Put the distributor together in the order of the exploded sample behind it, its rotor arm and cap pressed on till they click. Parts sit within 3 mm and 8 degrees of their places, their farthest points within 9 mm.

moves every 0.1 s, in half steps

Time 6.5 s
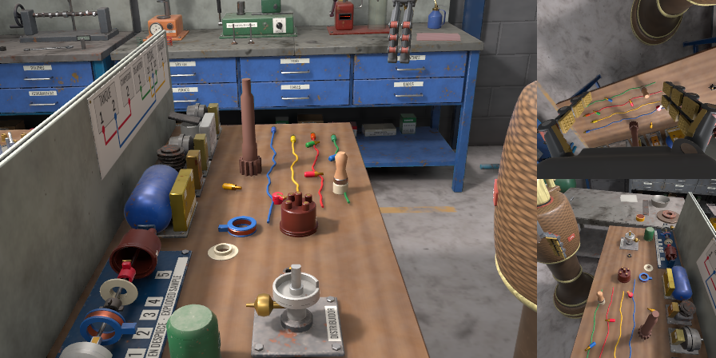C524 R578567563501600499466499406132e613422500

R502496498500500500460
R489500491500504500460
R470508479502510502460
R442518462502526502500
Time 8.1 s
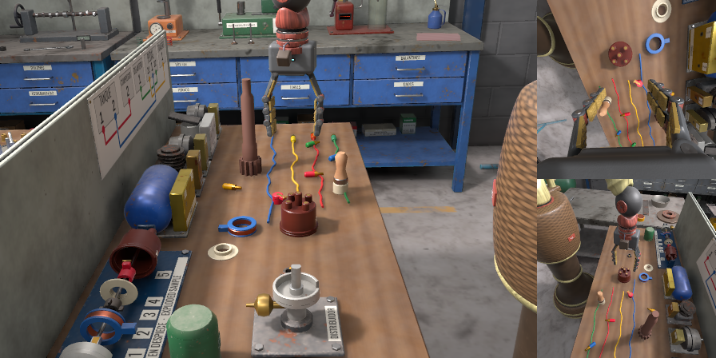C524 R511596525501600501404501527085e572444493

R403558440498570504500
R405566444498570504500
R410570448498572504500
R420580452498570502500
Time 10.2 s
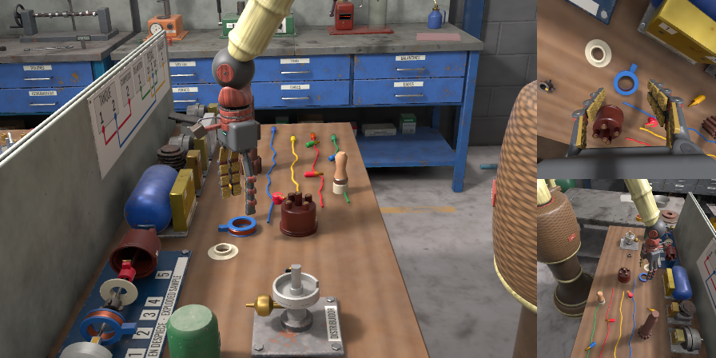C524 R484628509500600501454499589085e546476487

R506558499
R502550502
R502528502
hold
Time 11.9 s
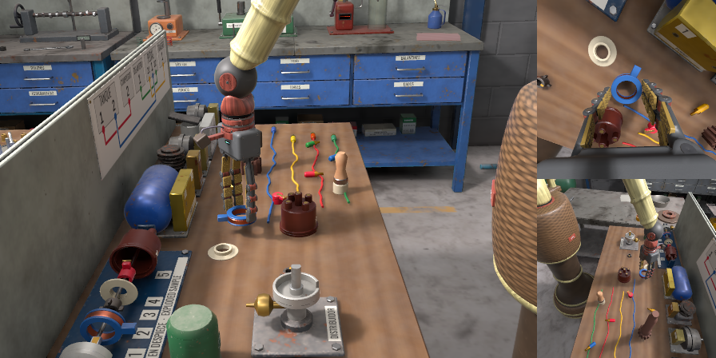C524 R485631508500600500447500585062e546477486

R517422450500430498500
R518430444500426498500
R519440438500426498500
R521444435500426498500
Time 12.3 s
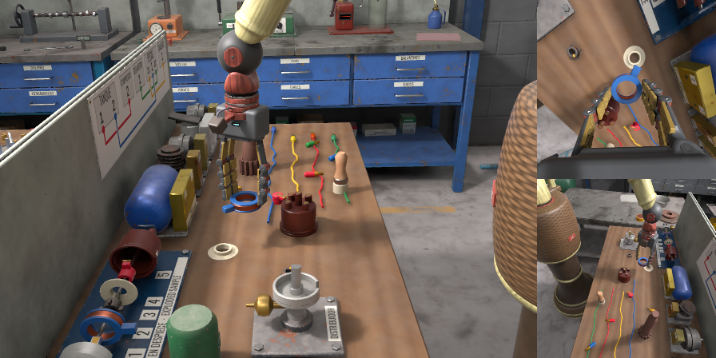C524 R488616495500600501410499543062e550464478

R523448431500424498500
R525452431498424498500
R524454429498426500500
R524456427500426500500
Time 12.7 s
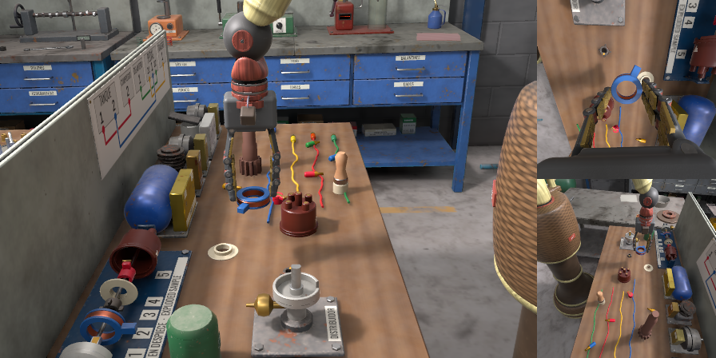C524 R493607480499600500400499491062e555454470

R524460423500426498500
R526464423500426498500
R526468423500426498500
R526468423500426500500
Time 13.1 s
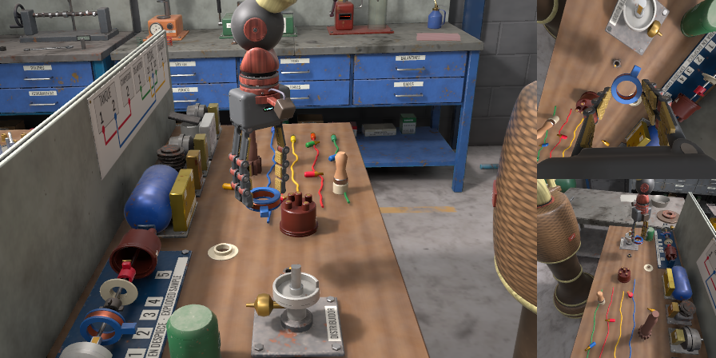C524 R497600464500600501419501442062e560447460

R525472421500426498500
R525476419498426498500
R525482419498426498500
R525486419498426500500
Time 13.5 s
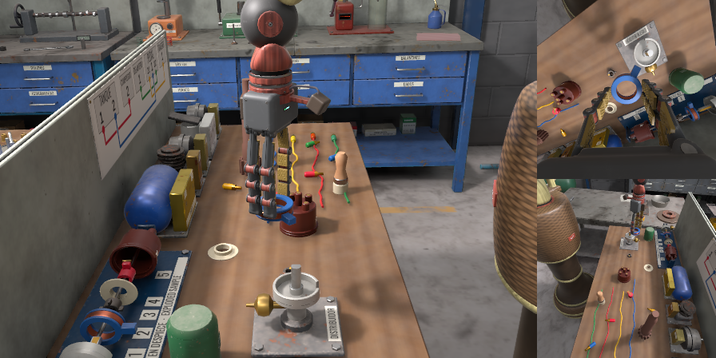C524 R502597448500600501459501409062e564442451

R527492419500426500500
R527502419500426500500
R526520423500426500500
R521538433498428500500
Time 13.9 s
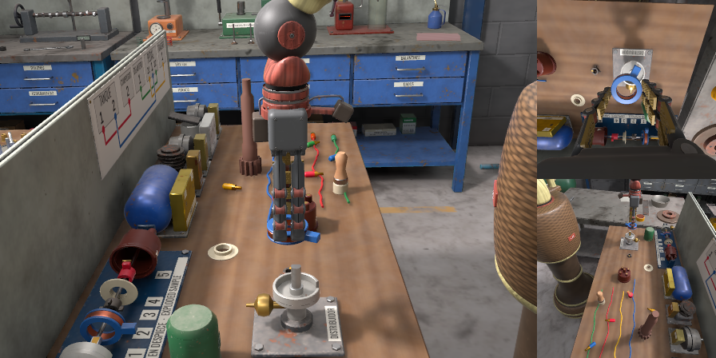C524 R507599432500600501510501401062e566442442

R516562458498432500500
R508576481498442500500
R504574498500464500500
R502556502
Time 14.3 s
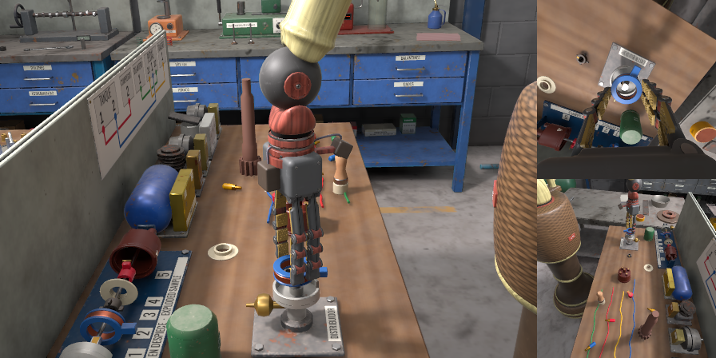C524 R508614427501600501543500410062e559451437

R502528502
hold
hold
hold
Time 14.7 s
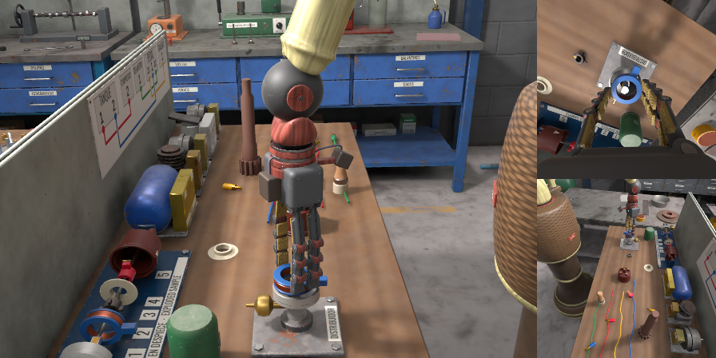C524 R508616427500600501543501410062e558454437

hold
R502496504
R505496506
R509496509
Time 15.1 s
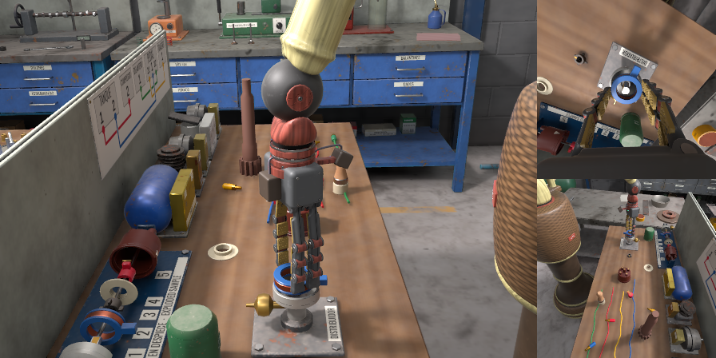C524 R509617428500600501543500410062e558454437

R511498509
R509502505
R504504502
R500506500
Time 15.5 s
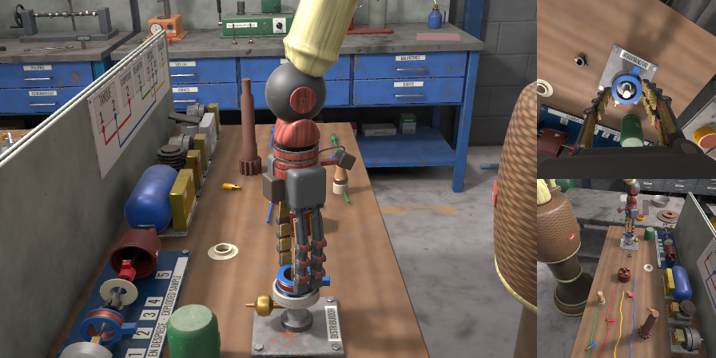C524 R510618429500600501543500410062e558455438

R500506500
R502506502
R504506502
R504506502
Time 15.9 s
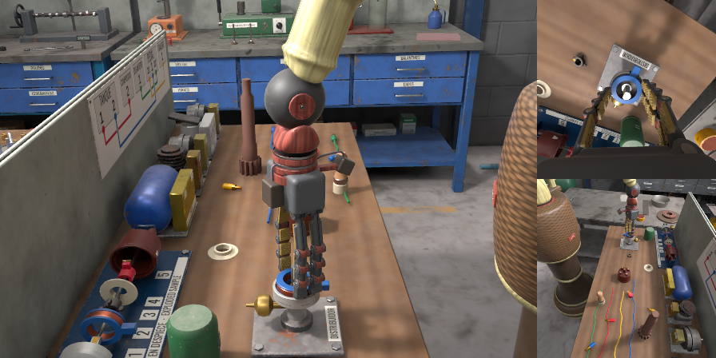C524 R509620429500600501543500410062e557456437

R502504502
R502502500
hold
R502498500
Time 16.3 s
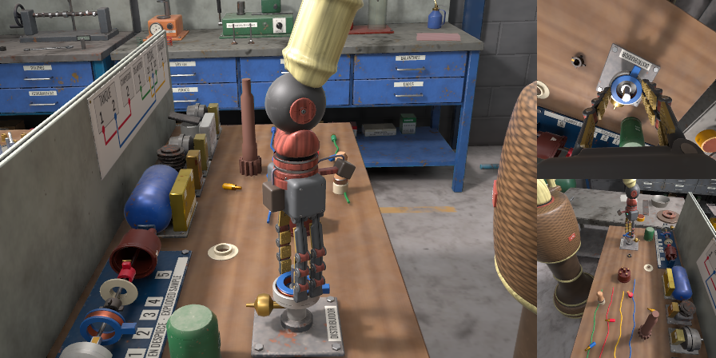C524 R509621429500600501543500410062e556457437

R502498502
hold
hold
R502498502500500500510
hold
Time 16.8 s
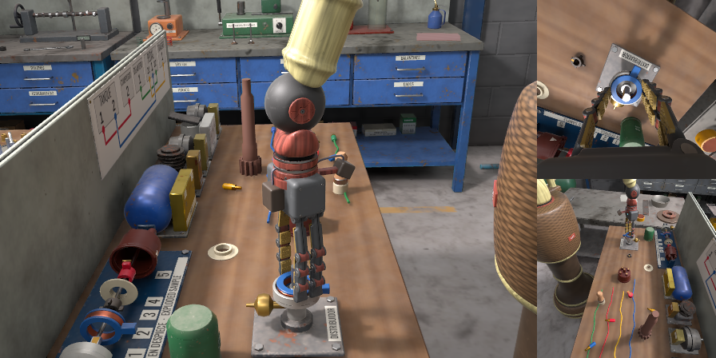C524 R509621429500600500543500410062e556457437

hold
hold
hold
hold
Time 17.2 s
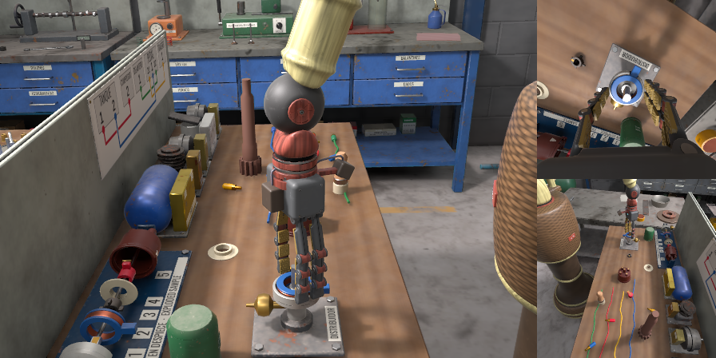C524 R509621429500600500543500410072e556458437

hold
hold
R502474502
R502452502500500500476
R500426502
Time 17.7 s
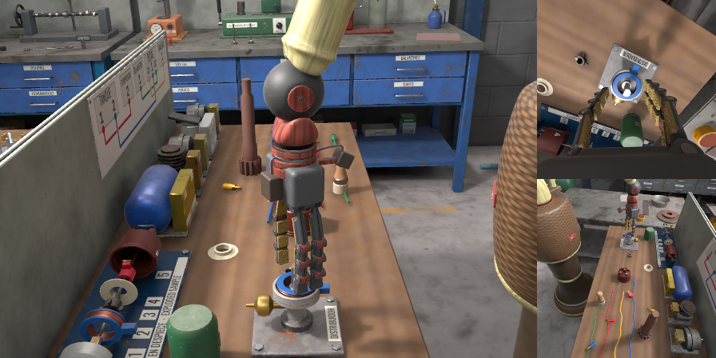C524 R509617429500600500543500410072e558454438

R507418507500498500500
R501424530500490500500
R501446560500482500500
R496476593500474500500
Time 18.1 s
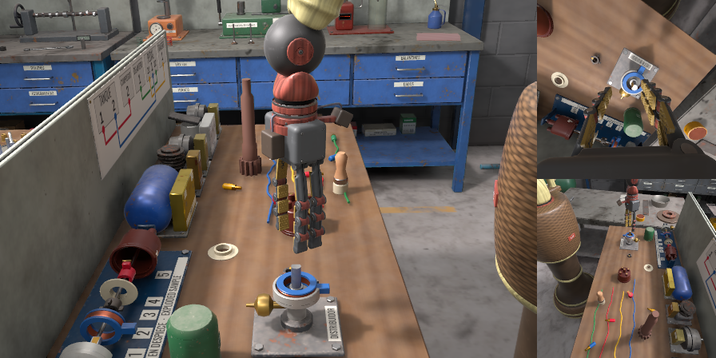C524 R509603436499600500551500414056e564444442

R498500613500470498500
R499526617502466498500
R498544609502466500500
R501564580502468502500
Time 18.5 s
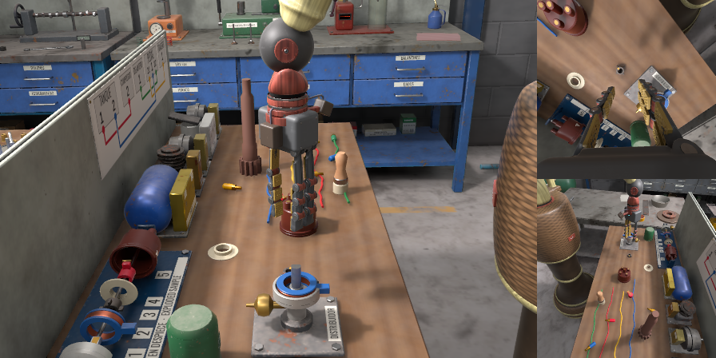C524 R508609459501600499569499428048e561447455

R502576552502472502500
R503590524502472502500
R503596508502472502500
R504582500502478502500
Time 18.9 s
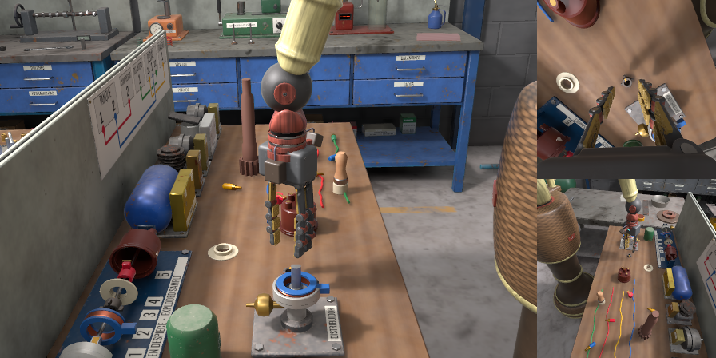C524 R508625463501600500580499441048e553461460

R502558500502486502500
R502528500
hold
hold
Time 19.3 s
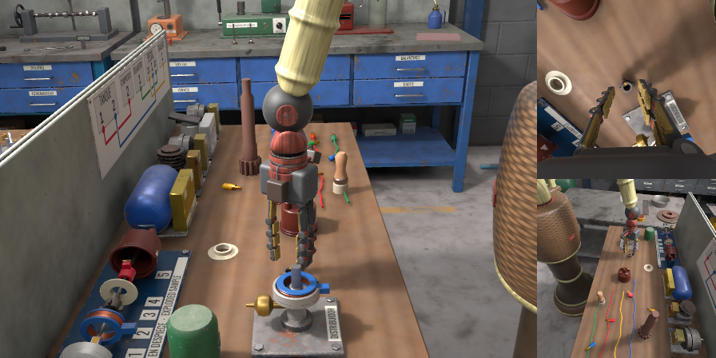C524 R508633463500600500584500446048e550467460

hold
hold
R500508500
R502518500500500500491
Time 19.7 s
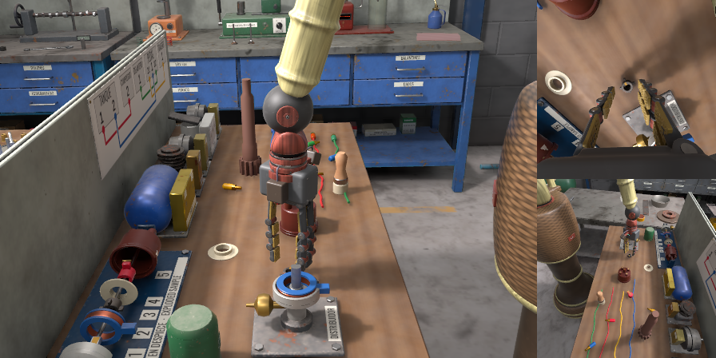C524 R508635463500600501584500446048e550468460

R504524502
R504522502
hold
R502502500
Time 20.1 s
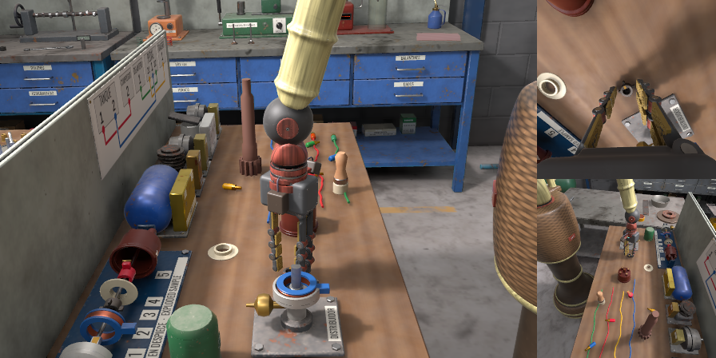C524 R508639463500600501584500446040e548472460

hold
R502496502500500500474
R502496502
hold
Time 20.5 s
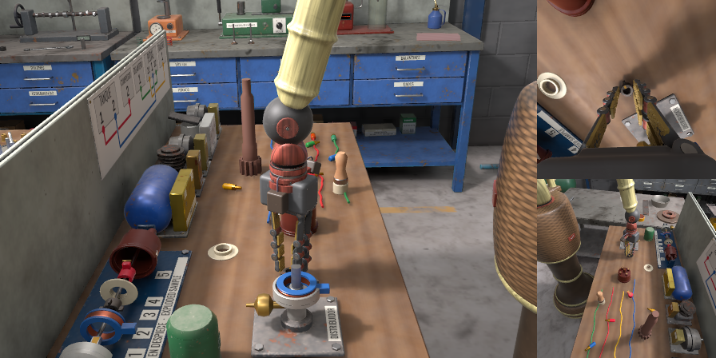C524 R508639463500600501584500446025e548472460

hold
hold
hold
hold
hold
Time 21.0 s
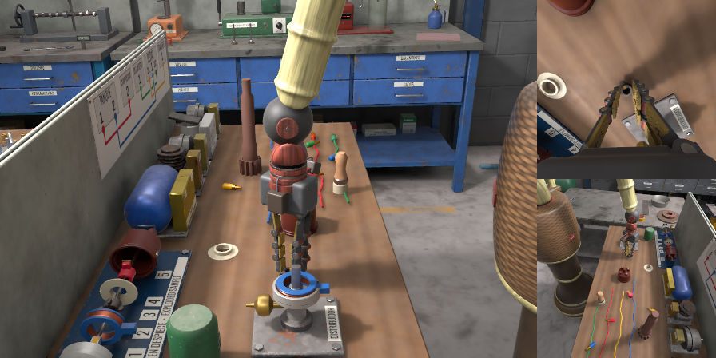C524 R508639463500600501584500446024e548472460

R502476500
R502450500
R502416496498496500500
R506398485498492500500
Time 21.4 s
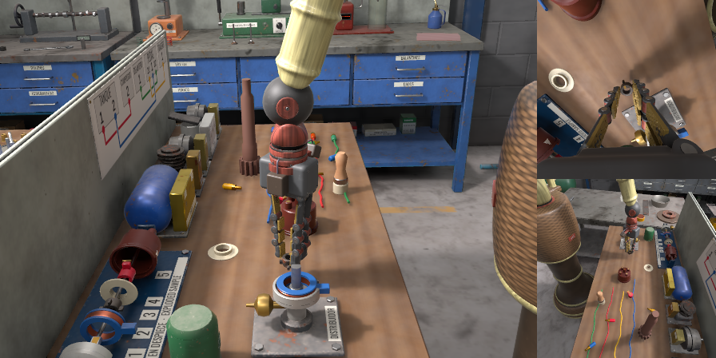C524 R508628462500600500585500447026e551464459

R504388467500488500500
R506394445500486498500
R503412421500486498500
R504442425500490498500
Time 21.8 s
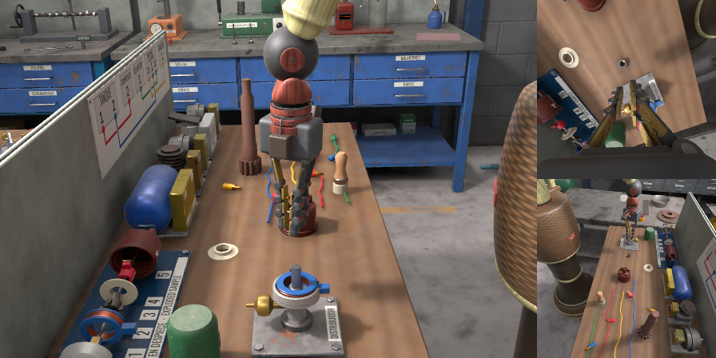C524 R509608450499600500589501455013e561448453

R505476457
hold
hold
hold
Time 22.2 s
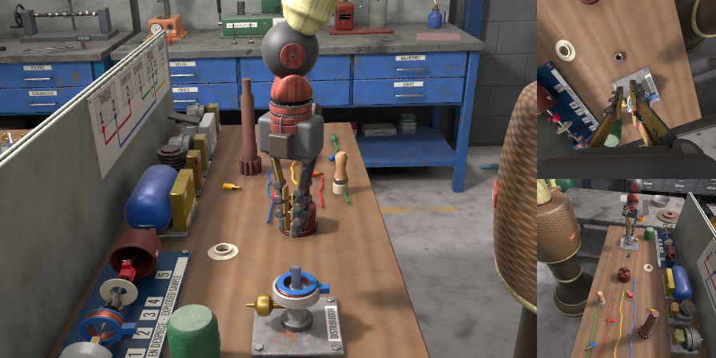C524 R509607447500600500590500456013e562447450

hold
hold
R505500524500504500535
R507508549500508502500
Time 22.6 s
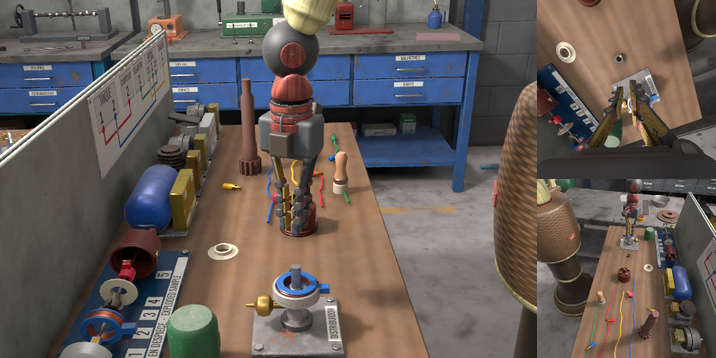C524 R509608450500600500589500454013e562447450

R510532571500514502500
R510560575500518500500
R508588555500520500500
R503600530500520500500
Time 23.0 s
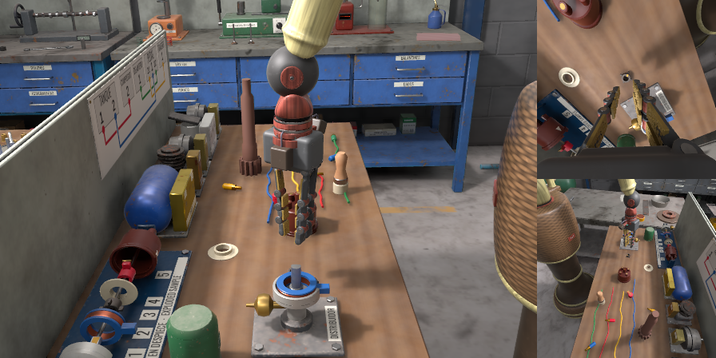C524 R510621462500600500583500444031e557455459

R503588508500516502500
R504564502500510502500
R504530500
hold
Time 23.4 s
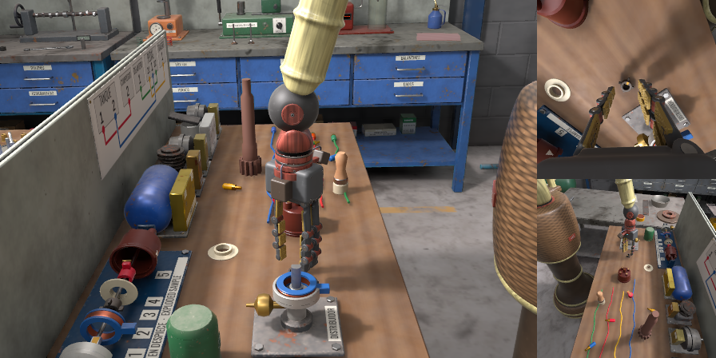C524 R510633463500600500579500439048e551466460

hold
hold
hold
R500510502
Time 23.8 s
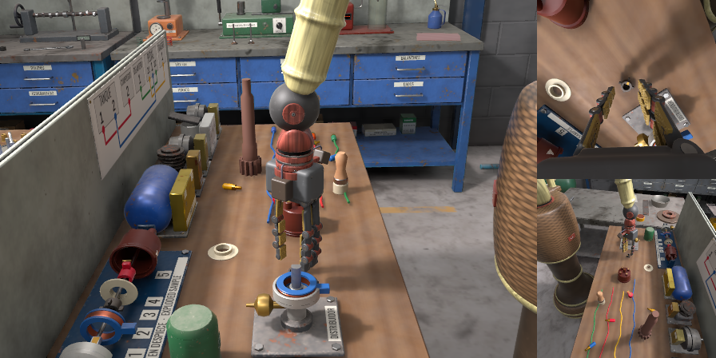C524 R510633463500600500579500439048e551466460

R502520502500500500491
R504526502
R500522502
hold
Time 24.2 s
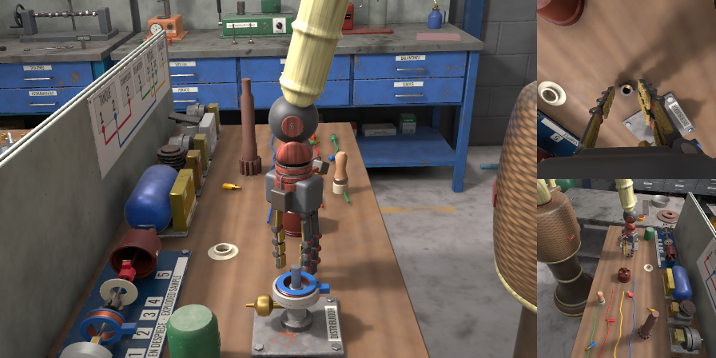C524 R510639463500600500579500439047e549471460

R502502502
hold
R504496500500500500474
hold
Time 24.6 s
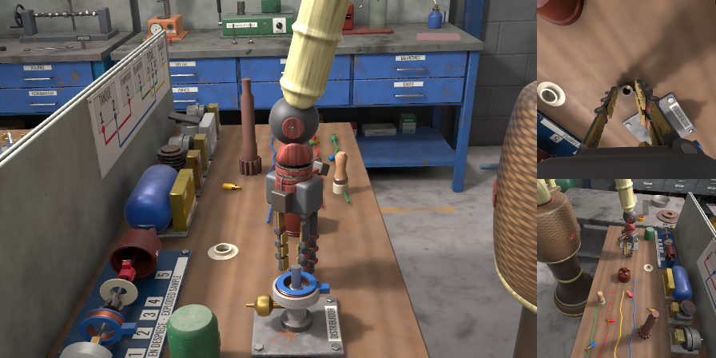C524 R510639463500600500579500439036e548471460

hold
R502498502
hold
hold
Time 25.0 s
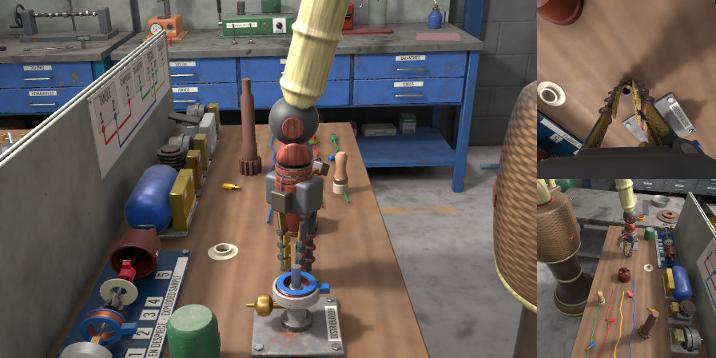C524 R510639463500600500579500439024e548471460

hold
hold
R504474502
R504448500500496500500
R501414494500478500500
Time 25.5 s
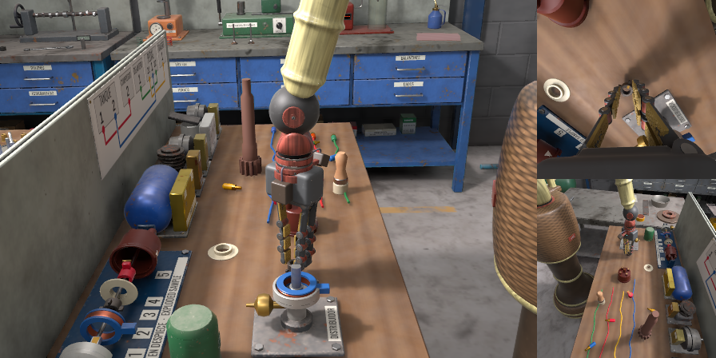C524 R510633463500600500580500441024e550467460

R502394484502454500500
R500384464502438500500
R500388444500430498500
R499408420500426498500
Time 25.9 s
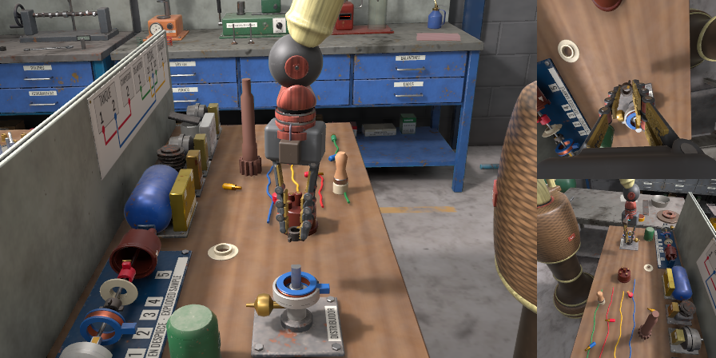C524 R511611454500600500598501480024e560450455

R497428402500426498500
R498458390500428498500
R498484392500432500500
R501510417498450500500
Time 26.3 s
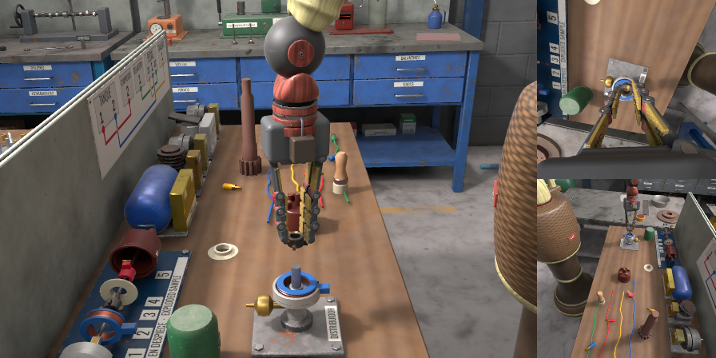C524 R510604436500600501597500523024e564445443

R501522450498470500500
R502518480498486500500
hold
hold
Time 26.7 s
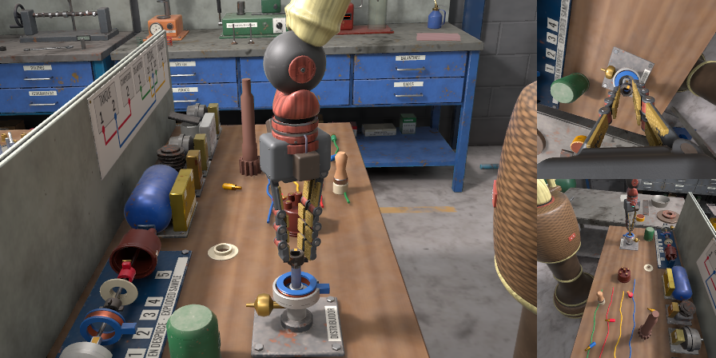C524 R509608429500600501593500537024e563447439

hold
hold
hold
hold
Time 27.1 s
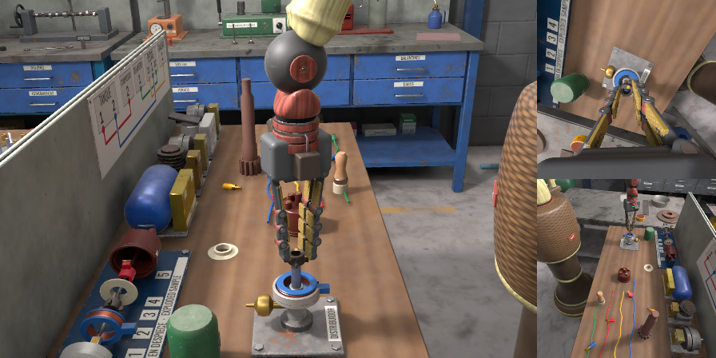C524 R510608429500600501593500537024e563447439

R502498500
R504500500
R504502500
R502504500
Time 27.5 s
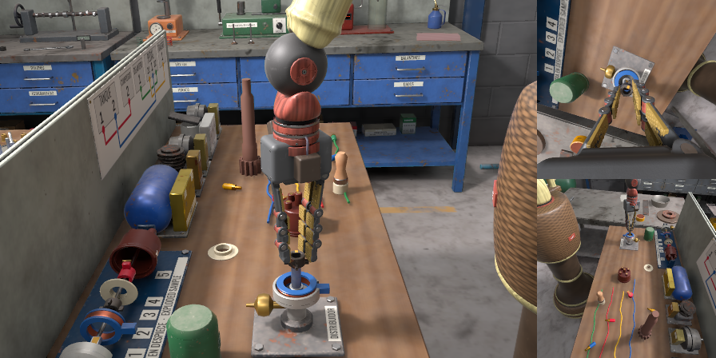C524 R510608428500600501593500537024e562448438

R502506500
R502508502
R504508502
R504508502
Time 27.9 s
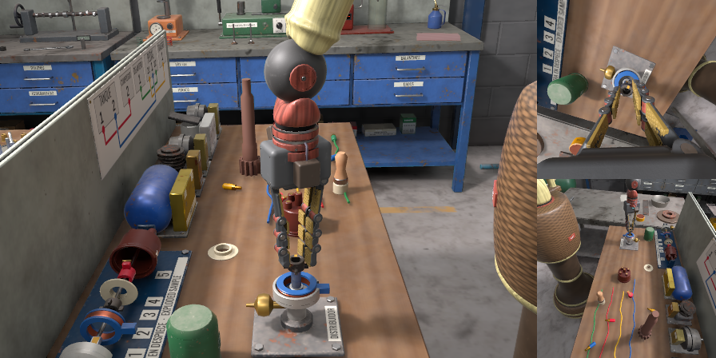C524 R509611429500600501593500537024e561449438

R504510500
R504510500
R504508500
R504508500
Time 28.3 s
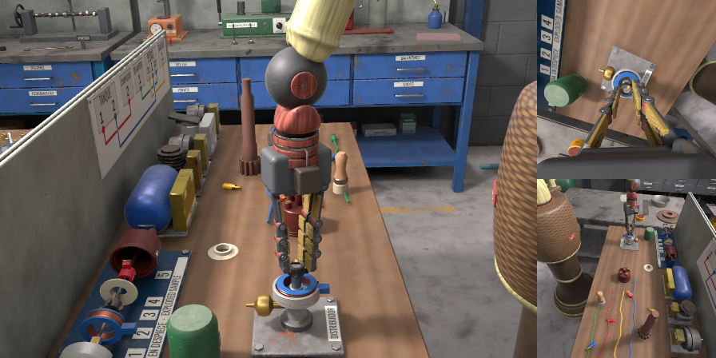C524 R509613429500600501593500537024e560451438

R504508500
R504510500
R504510500
R504514500
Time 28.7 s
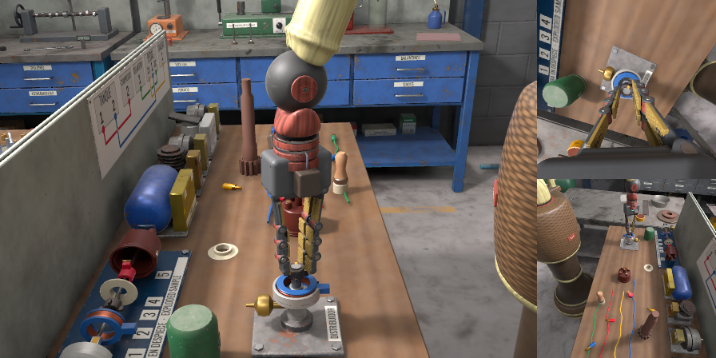C524 R509614429500600501593500537024e559452438

R502518500
R502496500
hold
hold
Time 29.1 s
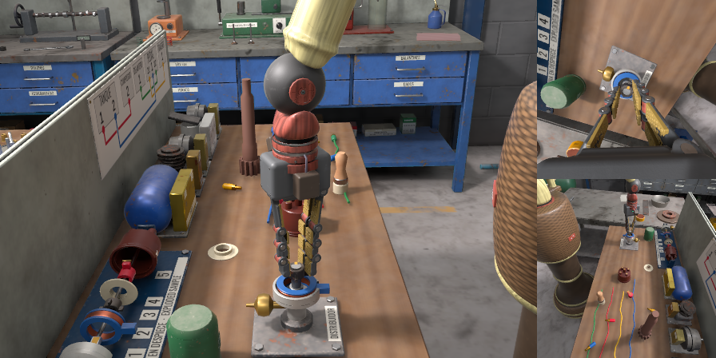C524 R509615429500600501593499537025e559453438

hold
hold
hold
R504492500
R504494500498500500500
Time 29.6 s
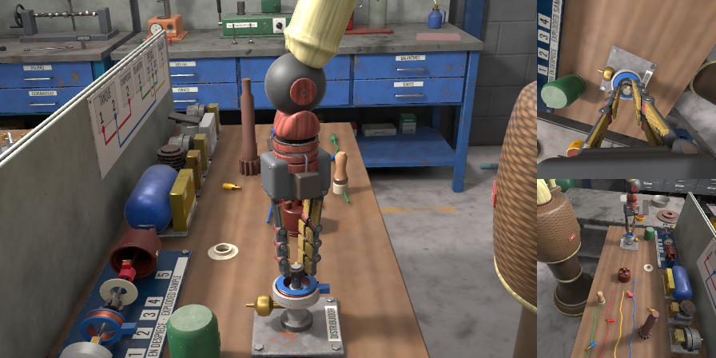C524 R509615429500600501593500537024e559452438

R504496500
R504500500
R504506500
R504510500
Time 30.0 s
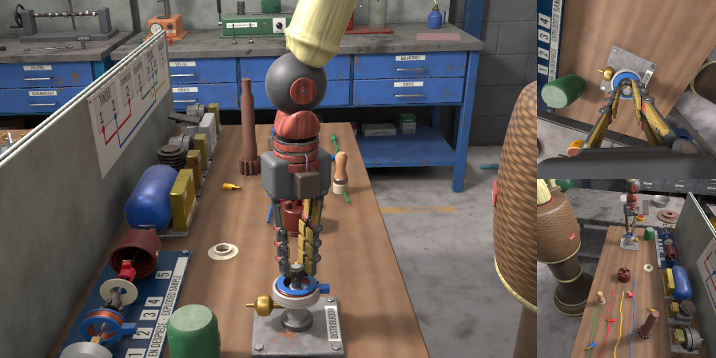C524 R509615429500600500593500537024e559453438

R504514500
R504520500
R504522500
R504526500
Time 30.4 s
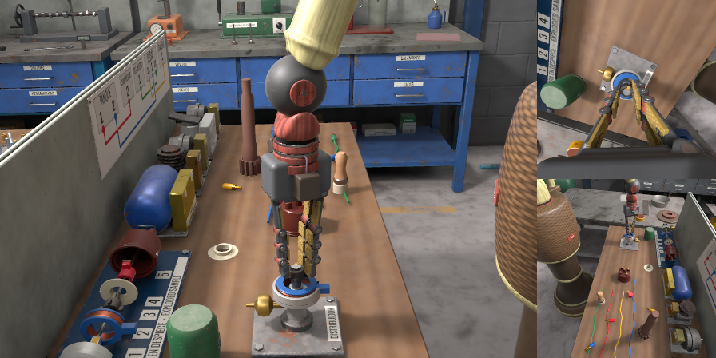C524 R509615429500600500593500537025e558454438

R504526500
R504526500
R504524500
R504524500
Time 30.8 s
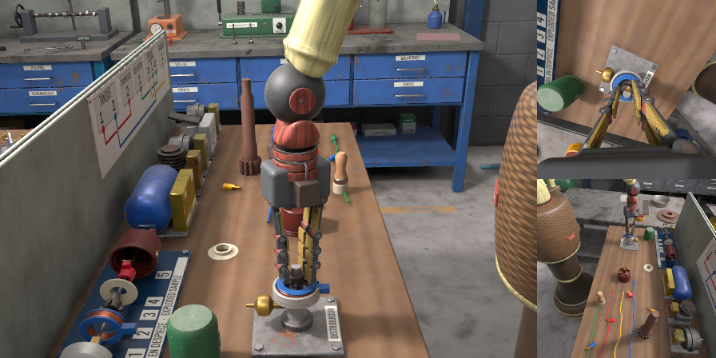C524 R509618429500600500593500537024e557456437

R504524500
R504526500
R504524500
R504526500
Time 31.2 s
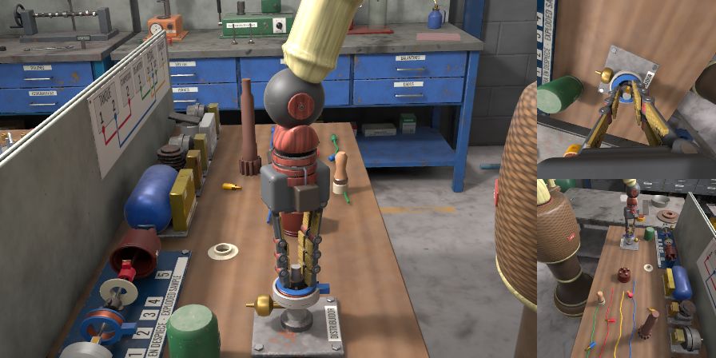C524 R509620429500600500593500537024e556457437

R504528500
hold
hold
R504510500500500502510
